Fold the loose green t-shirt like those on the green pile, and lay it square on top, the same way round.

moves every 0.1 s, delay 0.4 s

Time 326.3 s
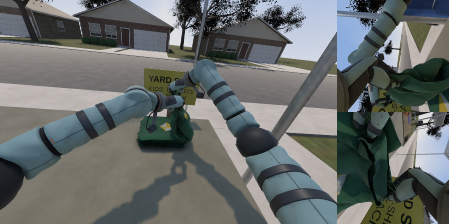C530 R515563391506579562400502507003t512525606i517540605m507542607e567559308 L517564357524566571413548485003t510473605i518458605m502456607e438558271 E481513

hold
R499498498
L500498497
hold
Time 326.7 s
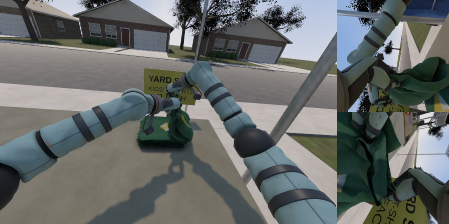C530 R513565391507579561400503507003t512525606i517540605m507542607e566560308 L515566357525567570414548485003t510473605i518458605m502456607e436559270 E481513

hold
hold
hold
L500498498
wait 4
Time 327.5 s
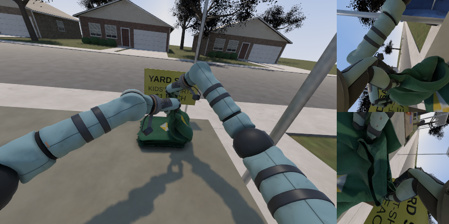C530 R513565391507579561400504507003t512525606i517540605m507542607e565560308 L515566357525567570414548485003t510473605i518458605m502456607e435560270 E481513

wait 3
R497500498 L497499497
R495501497 L495500497500501500500
R493501497500500499500 L493502497
R492502497 L493503497
R492502497500500499500 L492502497499500500500
R491503497500500499500 L491502497
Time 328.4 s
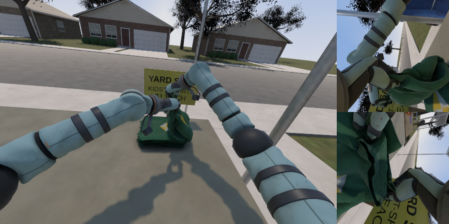C530 R512566391507579561400504507003t512525606i517540605m507542607e565560308 L514566357525567570414548485003t510473605i518458605m502456607e435560270 E481513

R490503497500500499500 L490504497
R489504497499500498500 L490505497499501500500
R488504497 L489504498
R489505497500500498500 L488504498
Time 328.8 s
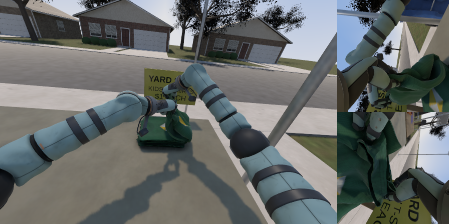C530 R509568391509579561400505507003t512525606i517540605m507542607e563560308 L511568357525568569414548485003t510473605i518458605m502456607e433561270 E481513

R488506497 L488506497499500500500
R487506497500500499500 L488507497499501499500
R488507498500500498500 L488507498499501499500
R487508497500500498500 L488507498
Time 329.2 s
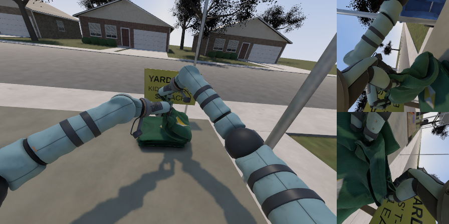C530 R504570391510579560401508507003t512525606i517540605m507542607e560560308 L506571357526568568413548485003t510473605i518458605m502456607e430564269 E481513

R487508497500500498500 L488507498499501500500
R488509497500500498500 L488508498498501500500
R489509497500500498500 L489509498
R489510498500500498500 L490509498499501500500
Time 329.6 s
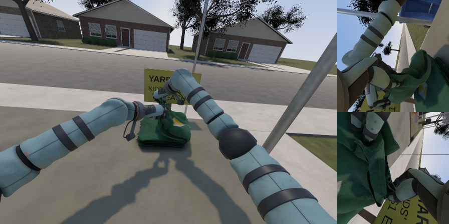C530 R499574391512579560401510507003t512525606i517540605m507542607e555561308 L501575357527569567414548485003t510473605i518458605m502456607e427567268 E481513

R490510498500500498500 L490509498498501500500
R491510497500500498500 L491510498
R492510497500500498500 L492509498499501499500
R492510497500500498500 L492509498499501499500
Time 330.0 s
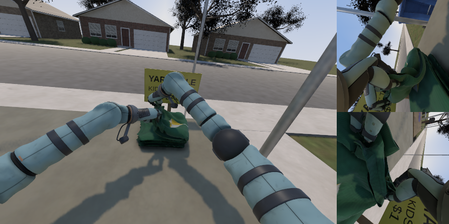C530 R494579390515579560401513507003t512525606i517540605m507542607e551562308 L496580357528571565413548485003t510473605i518458605m502456607e425571266 E481513

R493509498500500498500 L493509498499501500500
R494508498 L495508499499501500500
R496507497500500499500 L496508498498501500500e503503500
R497508497 L496507498
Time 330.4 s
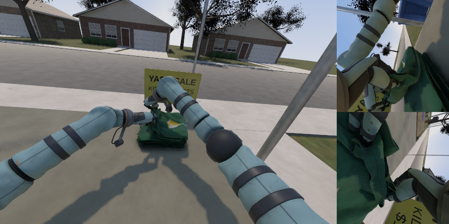C530 R489585391517579559402516507003t512525606i517540605m507542607e546562307 L492585357530572563414548485003t510473605i518458605m502456607e423575265 E481513

R496506497500500499500 L496506499499500500500
R497506497 L497505499
R498505497500500499500 L497504498
R499504497 L498504498499501500500
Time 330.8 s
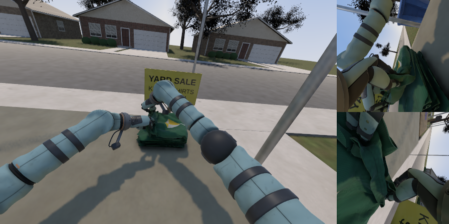C530 R487589391519578559402518507003t512525606i517540605m507542607e542562306 L490589357530574561413548485003t510473605i518458605m502456607e423577264 E481513

hold
L499499498500500500500
R501498496
hold
